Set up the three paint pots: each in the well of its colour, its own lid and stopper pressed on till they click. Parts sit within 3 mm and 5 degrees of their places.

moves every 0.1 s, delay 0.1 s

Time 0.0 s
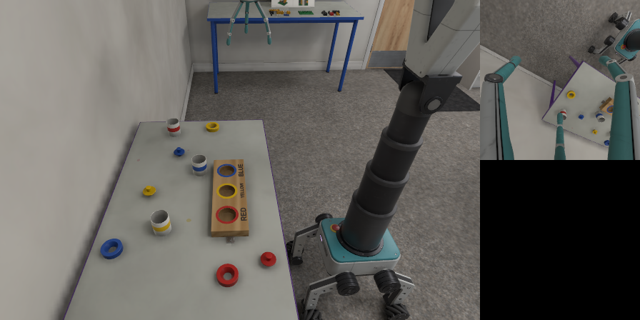C541 R507609570500600500506500400175t500404700i583548700m417548700e594506580

R502498499
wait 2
Re500504500
hold
Re501508500
hold
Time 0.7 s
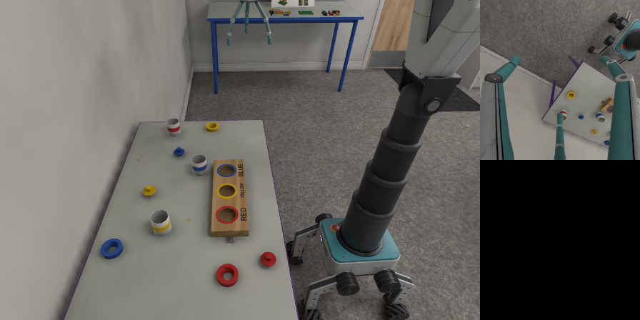C541 R507609570500600500506500400175t500404700i583548700m417548700e595506580

Re502512501
R501497499e503513501
Re503515501
Re503514500
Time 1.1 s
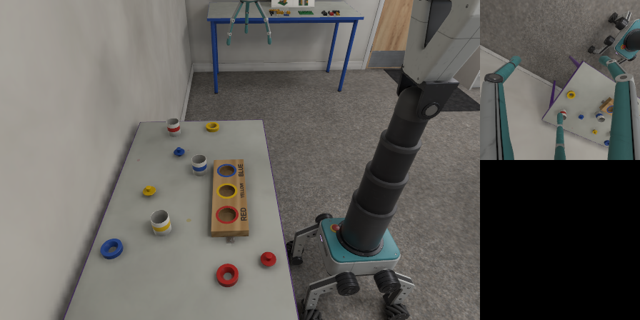C541 R507609570500600500506500400175t500404700i583548700m417548700e595509580

Re503515500
Re503516500
Re503517500
Re503517499
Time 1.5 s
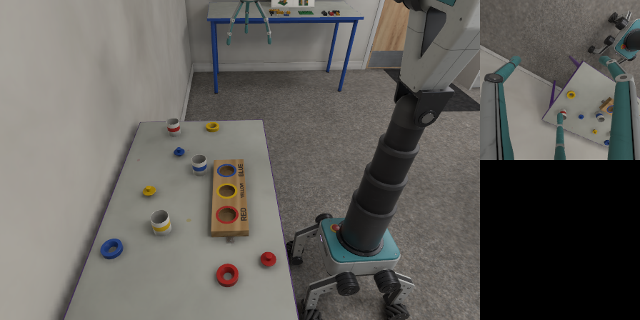C541 R507609570500600500506500400175t500404700i583548700m417548700e597514580

Re502519499
Re502519499
Re502520499
Re502520499
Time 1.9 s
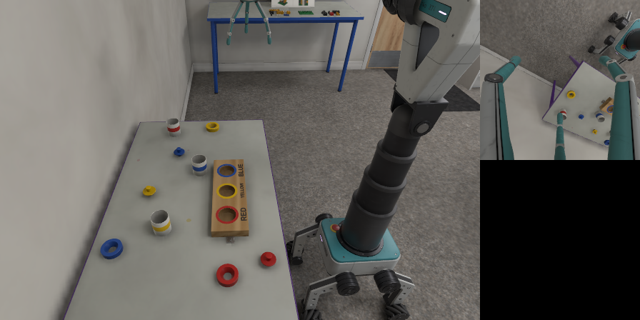C541 R507609570500600500506500400175t500404700i583548700m417548700e598520580

R501498498e502521499
Re501521499
Re501520499
Re501519499
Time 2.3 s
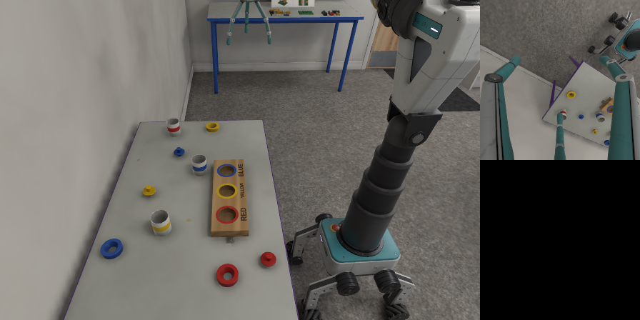C541 R507609570500600500506500400175t500404700i583548700m417548700e599527580

Re500518499
Re500518499
R502498499e500517498
Re500519498
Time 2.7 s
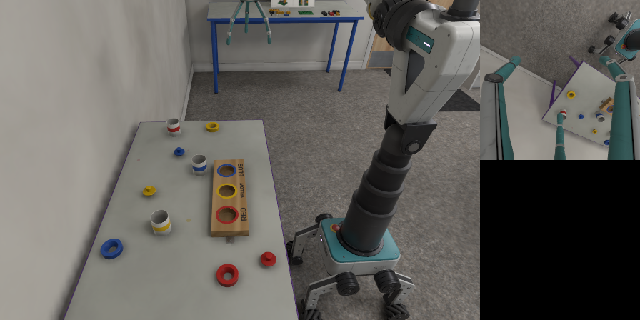C541 R507609570500600500506500400175t500404700i583548700m417548700e599533579

Re499520498
Re499521498
Re498521498
Re498521498
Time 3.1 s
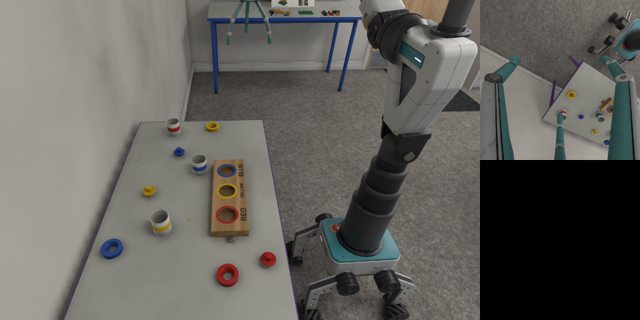C541 R507609570500600500506500400175t500404700i583548700m417548700e600539578

Re497521498
Re497520498
Re497520498
Re496520498
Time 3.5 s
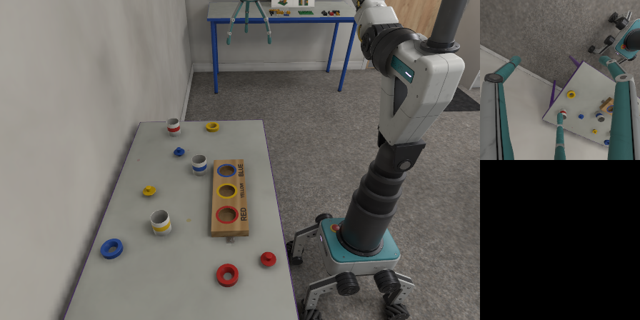C541 R507609570500600500506500400175t500404700i583548700m417548700e599546577

Re496520498
R501499499e496519498
Re496518497
Re495518497
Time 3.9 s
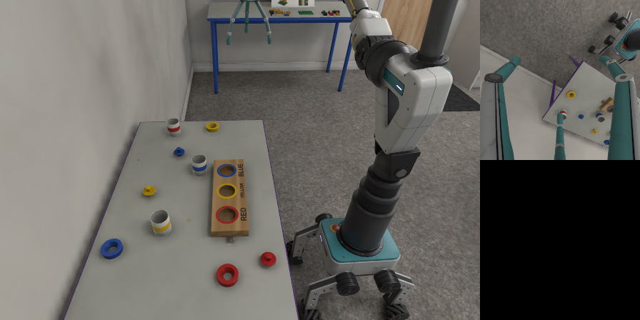C541 R507609570500600500506500400175t500404700i583548700m417548700e598553576

Re495516498
Re496514499
R502499499e496511499
Re496510499
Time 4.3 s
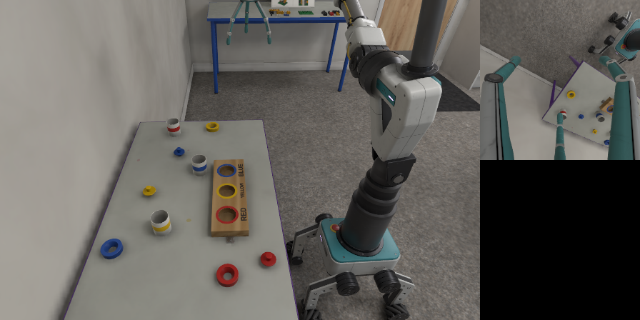C541 R507609570500600500506500400175t500404700i583548700m417548700e597558575

Re496509499
hold
R501499498e496506500
R501500498
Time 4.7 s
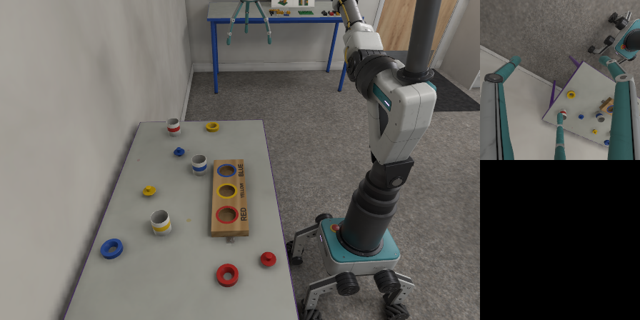C541 R507609570500600500506500400175t500404700i583548700m417548700e597560575

hold
hold
hold
R501499499
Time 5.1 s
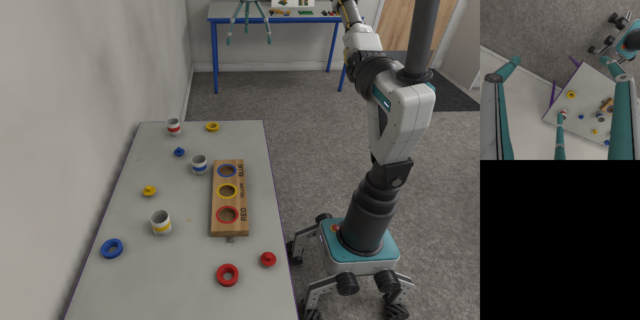C541 R507609570500600500506500400175t500404700i583548700m417548700e596561575

B503506507
B509518521
B515533536
B520545549
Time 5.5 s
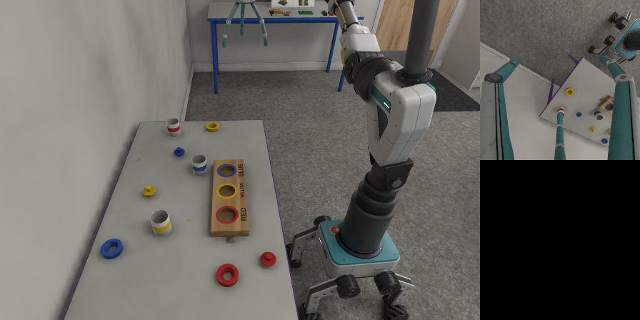C541 R500610562500600499510499401175t500404700i583548700m417548700e591561571

B523552556
B524553559
B522550556
B519542549
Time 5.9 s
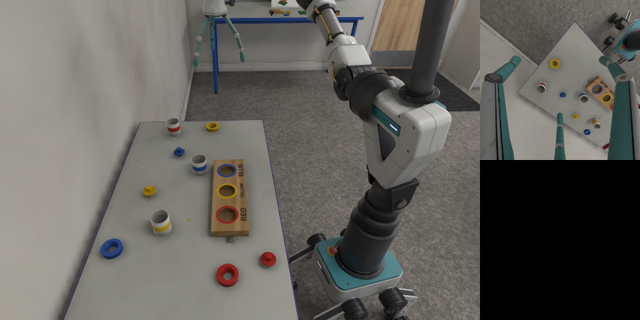C541 R475608513500600501527500404175t500404700i583548700m417548700e564560541

B515530537
B509516522
hold
hold
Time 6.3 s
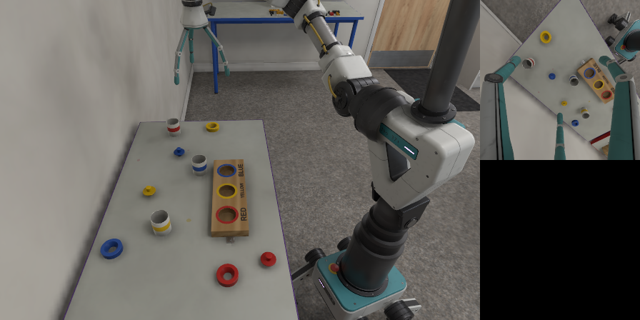C541 R464609486500600501536501407175t500404700i583548700m417548700e548562519

hold
hold
R502497495
hold
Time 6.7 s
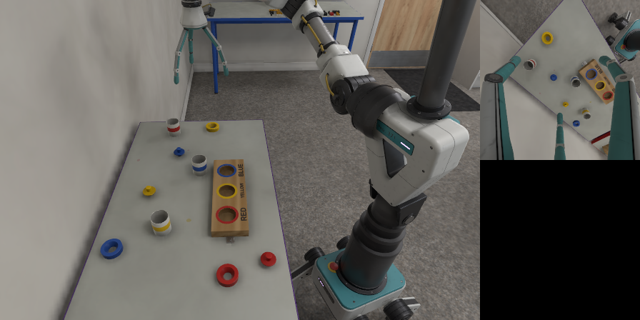C541 R463610490501600499535499406175t500404700i583548700m417548700e547562520

hold
hold
hold
hold
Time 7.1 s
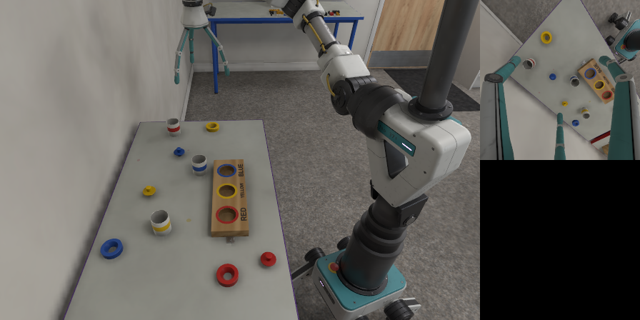C541 R464609488500600500535500406175t500404700i583548700m417548700e548561519

R495509504t500502500i498499500m502499500e499496497
R488521509t500508500i493496500m507496500e496498497
R479535515t500512500i490494500m510494500e489507499
R472544519t500511500i490495500m510495500e482517501
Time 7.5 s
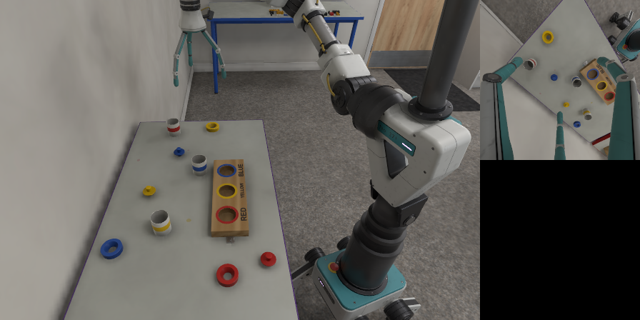C541 R461614490500600500535500406167t500410700i578545700m422545700e548560518

R469550522t500511500i491495500m510495500e478521501
R468552523t500511500i491495500m509495500e477521499
R469551522t500511500i491494500m509494500e476520497
R468551522t500511500i491494500m509494500e474522495
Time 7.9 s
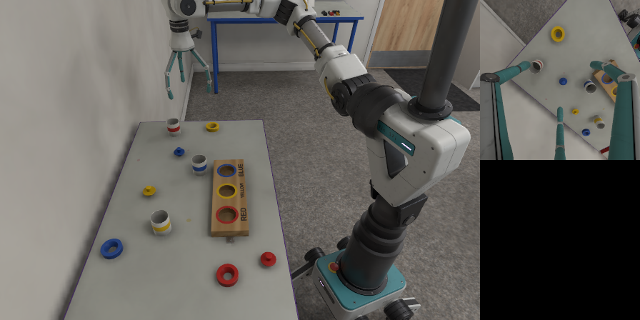C541 R450632498501600500535499406136t500426700i565538700m435538700e541565518

R468550522t500511500i490494500m510494500
R469551522t500511500i490495500m510495500
R470551521t500511500i490495500m510495500
R471549520t500511500i490494500m510494500
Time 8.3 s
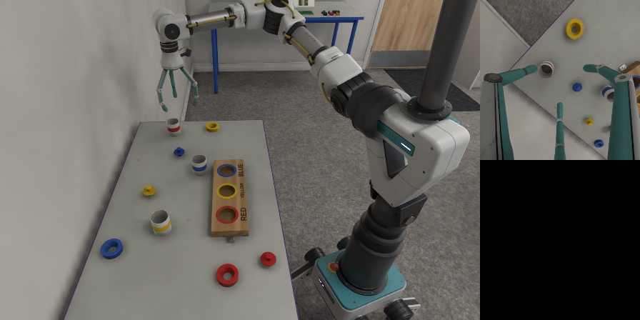C541 R438651506501600500535499406107t500441700i552530700m448530700e531572515

R477542516t500511500i490494500m510494500
R484532511t500512500i490494500m510494500
R493518505t500512500i490494500m510494500
Rt500505499i493496499m507496499
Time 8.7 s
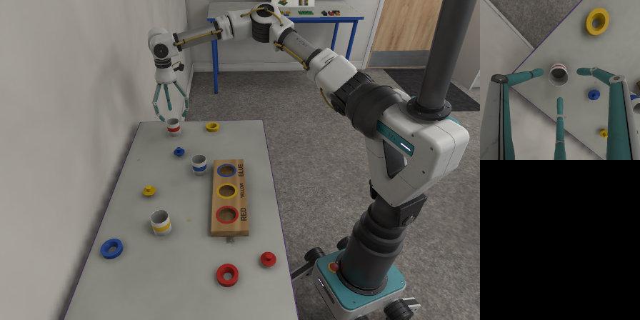C541 R429666512501600500535499406077t500456700i539523700m461523700e521576510

Rt500520496i475485494m525485494
R502498499t500502500i498499500m502499500
Rt500497501
hold
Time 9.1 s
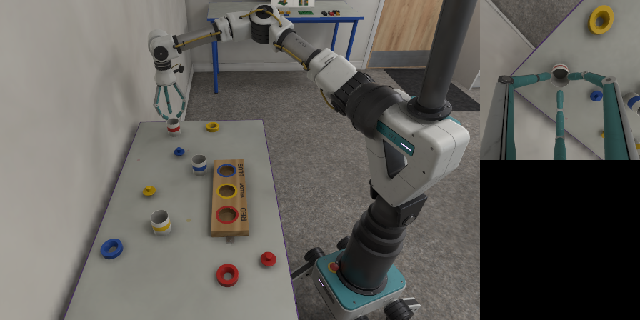C541 R429667512500600500535500406049t500467699i526515698m474515698e521577509

hold
R502507499
R502516499
R502524499
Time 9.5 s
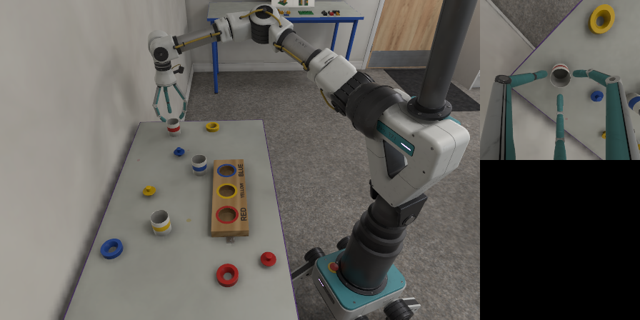C541 R429669512500600500535500406062t500463699i533519699m467519699e521577509

R502524499t500502500i498499500m502499500
R502517499t500505500i496498500m504497500
R502510499i496498500
Rt500505500i496497500m504497500
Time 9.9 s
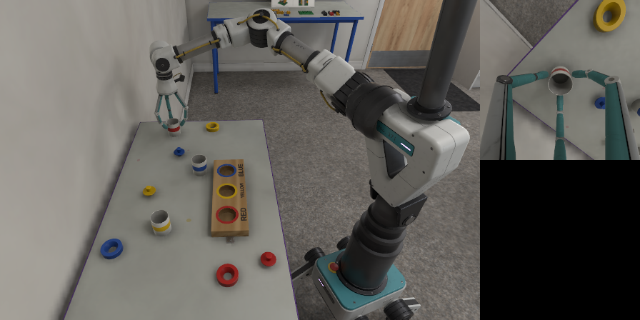C541 R428677512500600500535500406056t500466699i530518700m470517700e519580509

Rt500505500i496497500m504498500
Rt500505500i496497500m505498500
Rt500501500i499500500m501500500
Rt500505499i492496498m508495498
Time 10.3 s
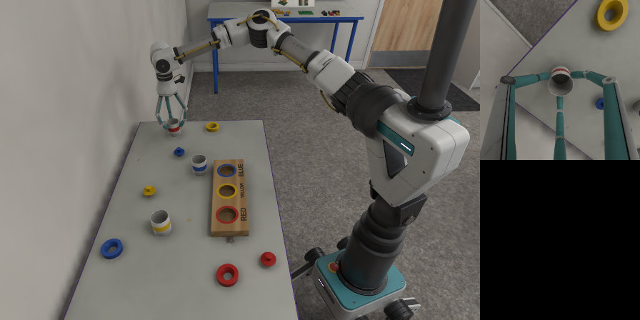C541 R428678512500600500535500406049t500470700i528516700m473516700e519581509

Rt500510497i485492496m514491496
Rt500514496i481489494m518489494
R503497499i482490495
R504496498t500512497m518490495
R505496498
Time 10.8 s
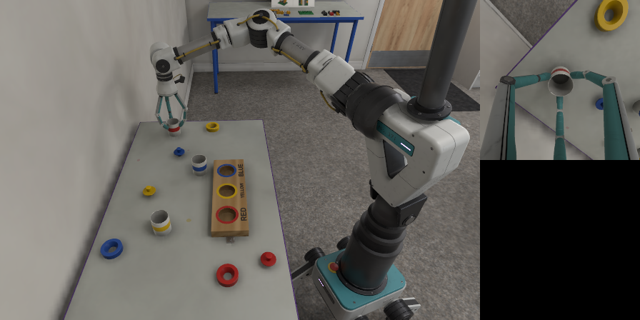C541 R428678512500600500535500406046t500472699i526515699m474515699e519581509

R504497498
hold
hold
R503484498
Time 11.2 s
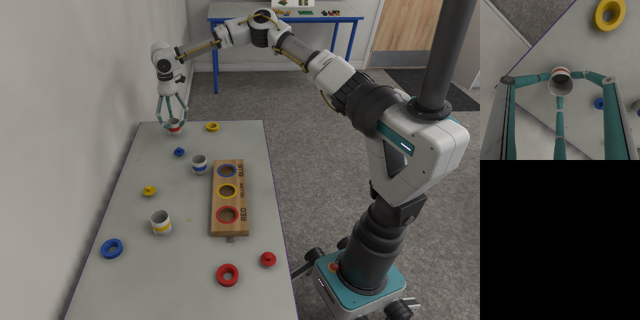C541 R429677511500600500535500406046t500472699i526515699m474515699e520581510

R505470494
R511456484500500501500e511484503
R518453472
R524460458
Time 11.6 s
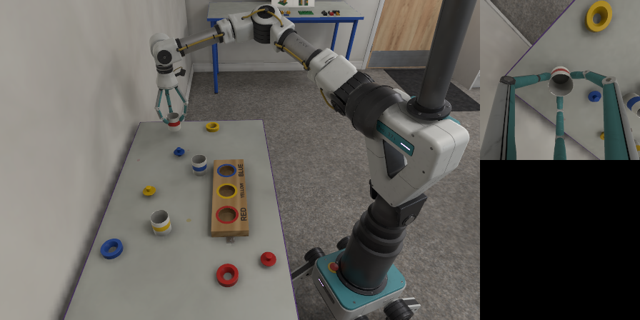C541 R431667508500600500535500406046t500472699i526515699m474515699e522578511

R528473448
R531487443
R532494441
R532497440
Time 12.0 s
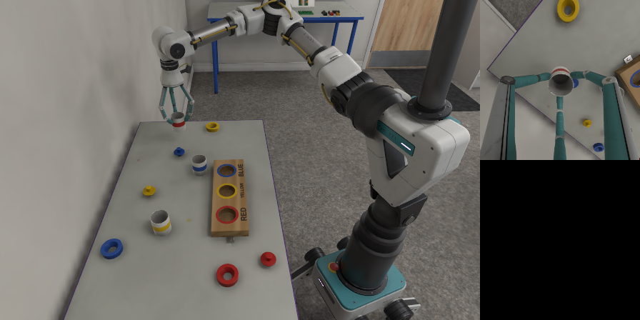C541 R440658490499600500535501406046t500472699i526515699m474515699e529572514

R532498440
R532499440
R533499440m518491495e496484489
R532499439
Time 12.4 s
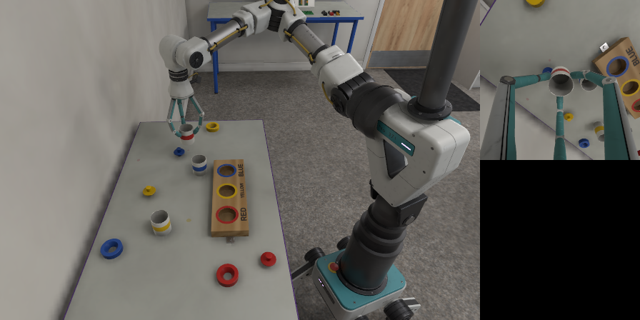C541 R450658471499600501535501406046t500472699i526515699m474515699e531569514

R532498440
R532499440
R532499440
R532499440
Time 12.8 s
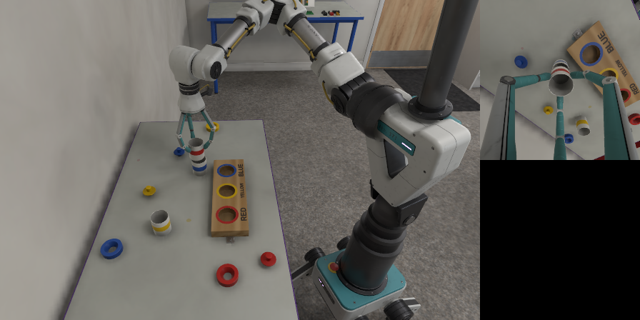C541 R463658447499600501535501406046t500472699i527515699m474515699e529561508

R532498440
R532498440
R531499440
R531500440e482487464
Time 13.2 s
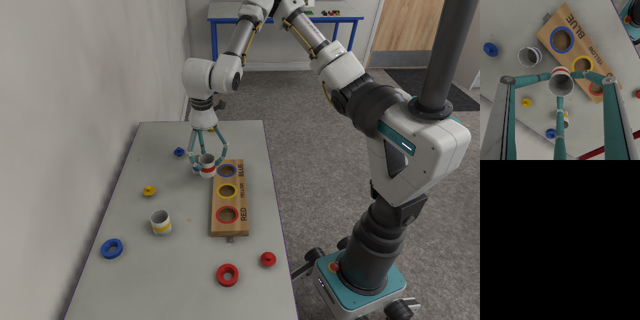C541 R472658428499600501535501406046t500472699i527515699m474515699e524553497

R532502440i481491495e476501470
R531506442e469517475
R529512446e465527478
R522519459e468530483
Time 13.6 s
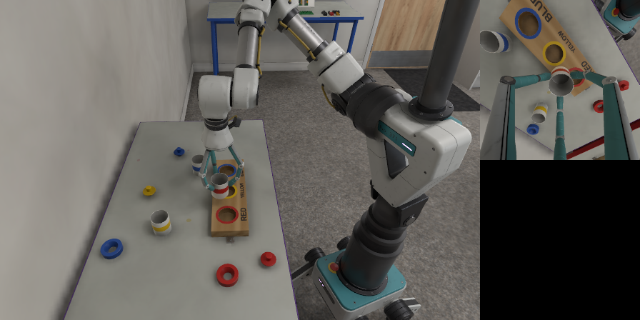C541 R484660404499600501535501406046t500472699i526515699m474515699e516550484

R514521473e477523487
R507515488
hold
R502501499
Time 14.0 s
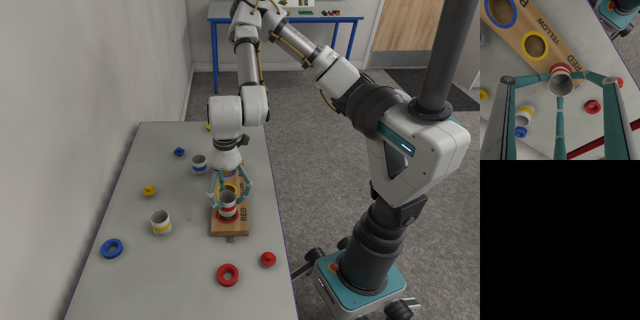C541 R489667395500600500535501406046t500472699i526515699m474515699e508557478

hold
hold
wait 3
R500499500
hold
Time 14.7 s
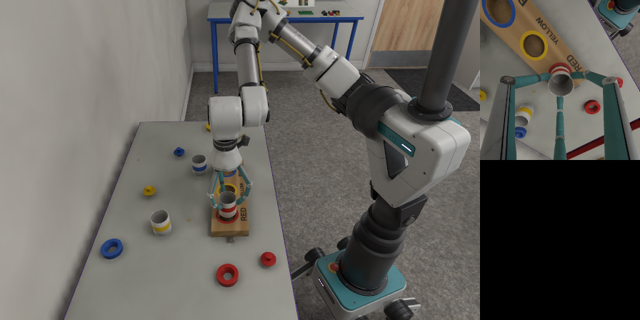C541 R489667395500600500535500406046t500472699i526515699m474515699e507558478

hold
hold
R501502498e496507501
R501506498e493512501
R500509498e491517502
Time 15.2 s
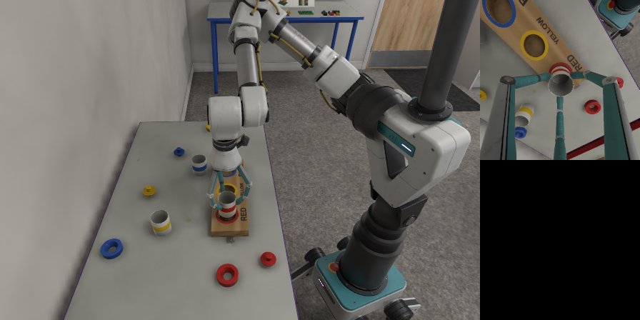C541 R489667395500600500535500406046t500472699i526515699m474515699e507558478

R501510499e492517503
R501512499e493514502
R501514500e494511499
R501514500e495509499
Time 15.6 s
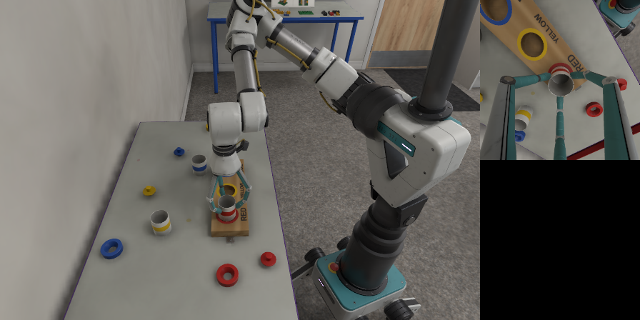C541 R489671395500600500535500406046t500472699i526515699m474515699e504563478

R502512500e496507499
R501507499e497506500
hold
hold
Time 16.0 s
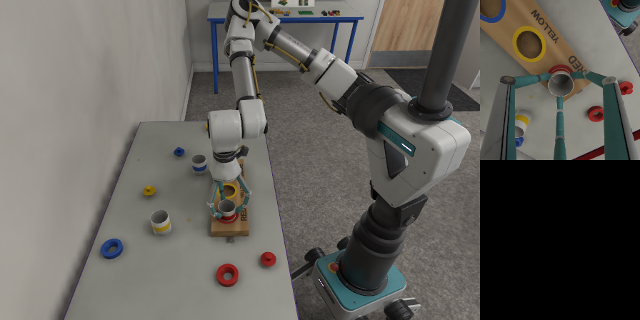C541 R489676395500600500535500406046t500472699i526515699m474515699e503565477

hold
Rt500508498i485493496m514493496
Rt500503499i495498499m505498499
R501499500t500499500i501500500m499500500
Rt500499500i501501500m499501500
Rt500498500i501501500m499501500
Rt500498500i502501500m498501500
Rt500494500i505503500m495502500
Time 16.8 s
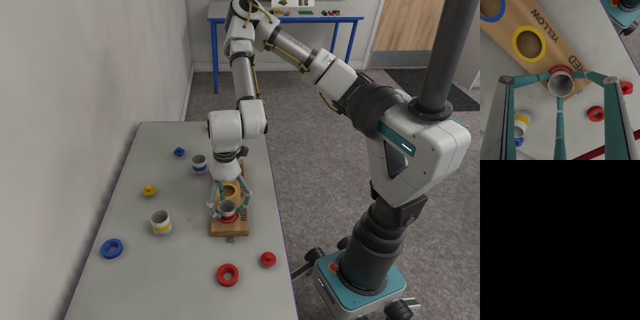C541 R489676395500600500535500406051t500469699i528517699m472516699e503565478

Rt500490500i507504500m493504500
Rt500492501
hold
hold
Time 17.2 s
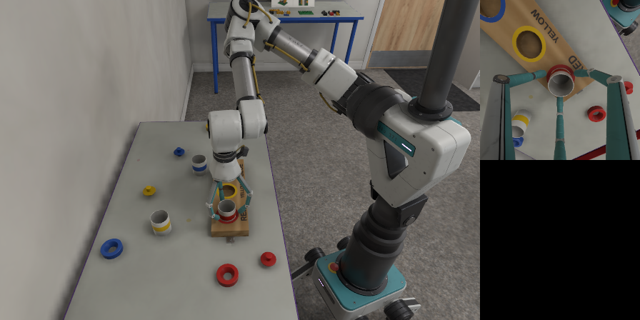C541 R489676395500600500535500406067t500460699i535520699m466520699e503565478

Rt500499500
R502498499
R502497499
R501494499
R501484499
R498473499t500503500i498499500m502499500
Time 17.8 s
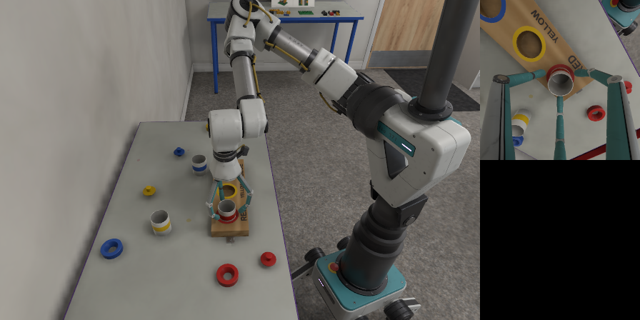C541 R489675395500600500535500406069t500458700i535521699m465520699e503565478

R485465497i496498500m504498500
R468466494t500508499i490494499m510494499
R452478491t500502500i498499500m502499500e493502487
R442491489t500499500i502501500m497501500e486509480
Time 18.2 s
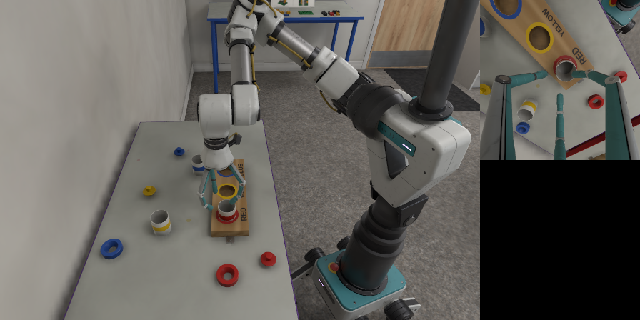C541 R481664394500600500535500406055t500465699i529517699m472516699e505561478

R437500488e482514475
R436503488
R437504488
R440504489
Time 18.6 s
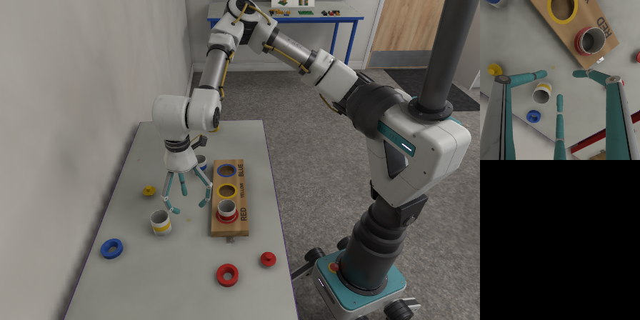C541 R459664390501600500535500406063t500462699i532519699m467518699e500564469

R451507491
R465509494e487518480
R482507497e490515489
R493503499
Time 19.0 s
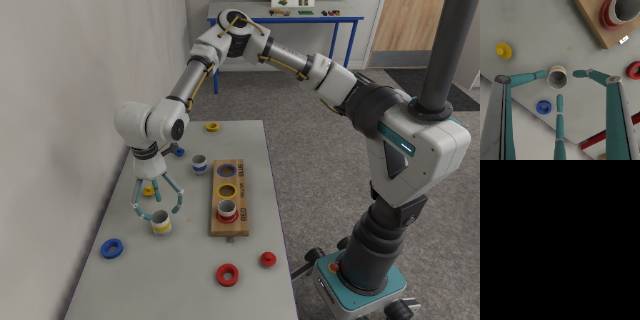C541 R442667387501600500535500406063t500462699i532519699m467519699e495569459

R500499499500500501500
hold
hold
R501508498
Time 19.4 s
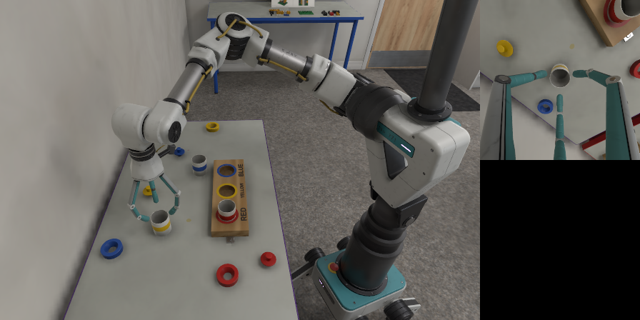C541 R441667387500600500535500406063t500462699i532519699m467519699e494571459

R501517498
R501524498e493518498
R501523499t500502500i498499500m502499500
R502517499t500505500i496498500m504498500
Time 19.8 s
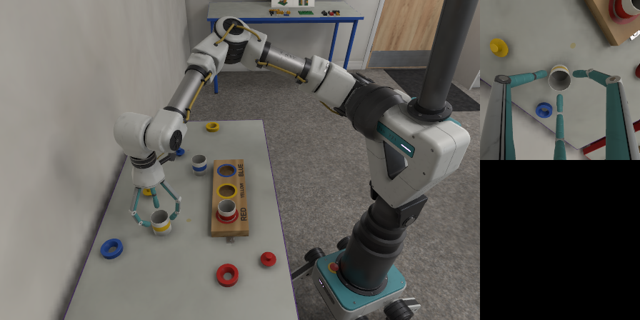C541 R440673386500600500535500406063t500462699i532519699m467518699e493573458

R501510499
Rt500505500i496498500m504498500
Rt500505500i496498500m504498500
Rt500505500i496498500
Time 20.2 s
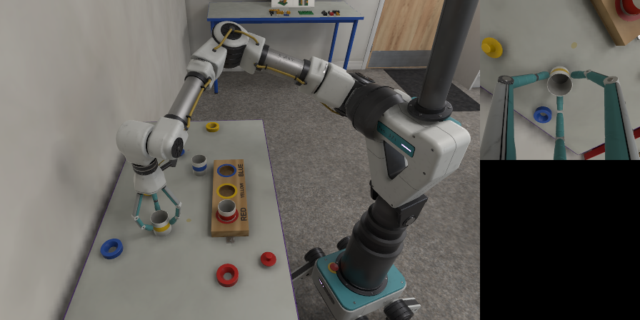C541 R440678386500600500535500406052t500468699i528516699m472516699e492576458

Rt500499500i501500500m504498500
Rt500504499i495496499m506497499
R502497500t500510498i488492497m512493497
R505488502t500515496i481490495m516491495
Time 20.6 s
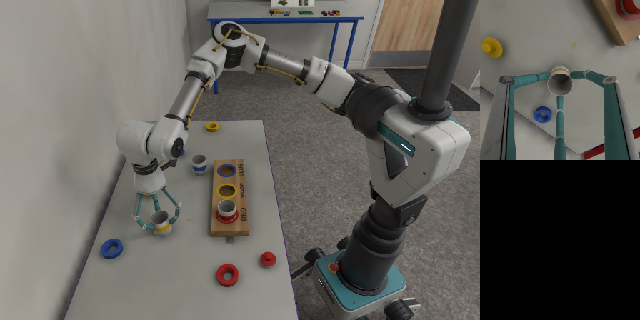C541 R440678386500600500535500406048t500470699i527515699m474515699e492576458

R509479505
R521473514i483489495m515490496
R533473523t500512497m516490495
R544479530
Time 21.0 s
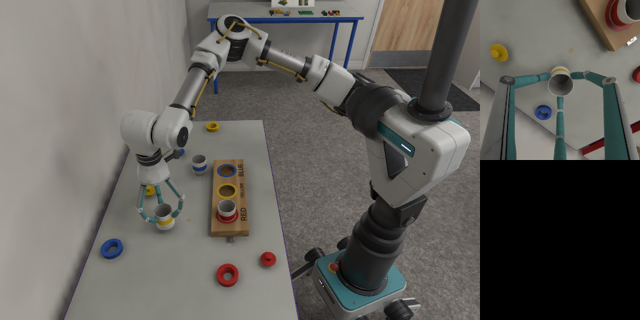C541 R445671389499600500535500406046t500472699i526516699m475515699e494573461

R548485533
R550492534
R549494534e522501547
R550495535e523506547
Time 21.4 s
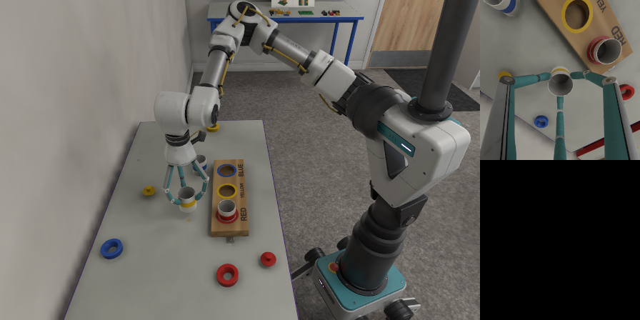C541 R461666401499600500535500406046t500471699i526516699m475515699e502568478

R550495534e524510546
R549497533
R547499532
R538501526
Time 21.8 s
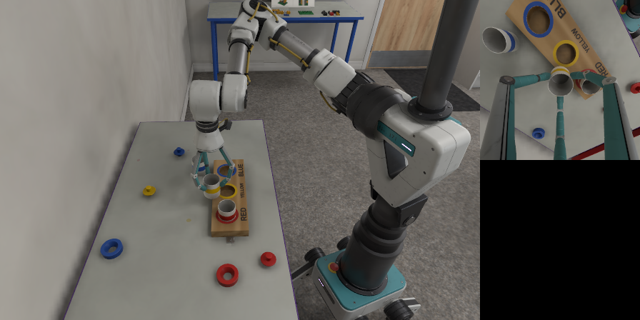C541 R479665414499600500535500406046t500471699i526516699m475515699e511570495

R529503519
R516504509
R507502503
hold
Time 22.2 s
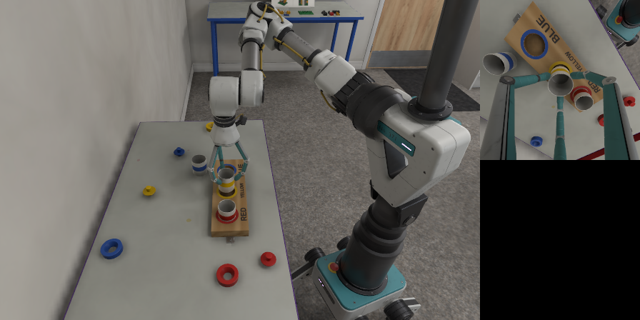C541 R488666420499600500535500406046t500472699i526516699m475515699e517574505

hold
hold
R501502499
R501506498
R502509499
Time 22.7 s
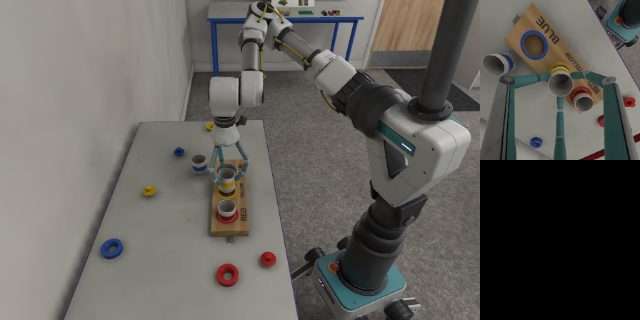C541 R488667420500600500535500406046t500472699i526516699m475515699e517574505

R502510499
R502512499
R501514499e496511501
R501514499
